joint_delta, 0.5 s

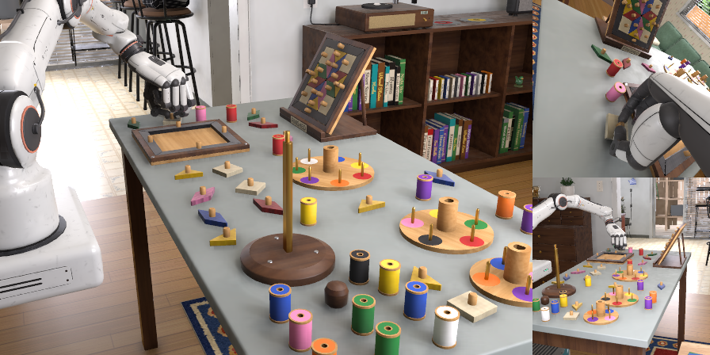R joints -64 57 52 -70 102 83, 498 570 774, 4 -3 -100, 75 -65 5, 0, tips 25 50 154, 26 79 156, 9 62 100, -14 57 89, -30 56 80. Torso joints 382. Base. Camera 75 -1003 1246, 38 85 -37, 91 -41 -1

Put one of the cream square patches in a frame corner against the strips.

R499406605509462500500t501506498i501495497m500500493r500501494l500501496 B500500500
